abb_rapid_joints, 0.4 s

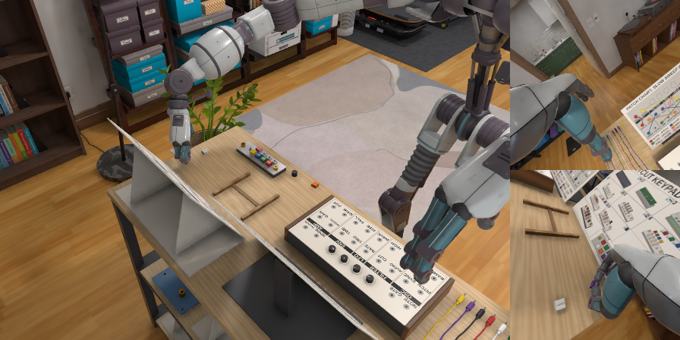R joints 81 47 -84 56 118 -50 -64, 824 -400 25, 0 0 -100, 57 82 0, 3, tips 24 41 133, 27 73 135, 9 55 79. L joints 99 64 -60 88 73 -80 20, 771 487 483, 0 0 -100, -100 0 0, 119, tips 22 14 152, 30 -130 154, 6 -130 154. Torso joints 534. Base. Camera 1186 668 936, -38 -65 -66, -86 52 -1
T_ROB_R: MoveAbsJ [81.2,46.9,-84.1,55.5,117.8,-50.2,-64.2], vmax, fine, tool0;
T_ROB_R: g_MoveTo 3.5;
T_ROB_R: Set_thumb [23.8,40.5,133.2];
T_ROB_R: Set_index [26.8,73.4,135.3];
T_ROB_R: Set_middle [9.0,55.4,78.5];
T_ROB_L: MoveAbsJ [98.8,64.0,-59.5,87.8,72.8,-80.4,20.4], vmax, fine, tool0;
T_ROB_L: g_MoveTo 119.0;
T_ROB_L: Set_thumb [21.5,13.5,151.9];
T_ROB_L: Set_index [29.9,-129.7,153.6];
T_ROB_L: Set_middle [5.8,-130.2,154.5];
Set_torso [533.6];
Set_base [0.0,0.0,0.0];

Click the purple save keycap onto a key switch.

T_ROB_R: MoveAbsJ [81.7,49.4,-84.6,60.7,116.4,-49.2,-61.4], vmax, fine, tool0;
T_ROB_R: g_MoveTo 0.0;
T_ROB_R: Set_thumb [24.9,48.3,130.0];
T_ROB_R: Set_index [28.0,66.4,132.1];
T_ROB_R: Set_middle [9.0,55.5,78.4];
T_ROB_L: MoveAbsJ [98.8,64.1,-59.5,88.0,72.9,-80.5,20.4], vmax, fine, tool0;
Set_base [-0.1,0.0,0.0];
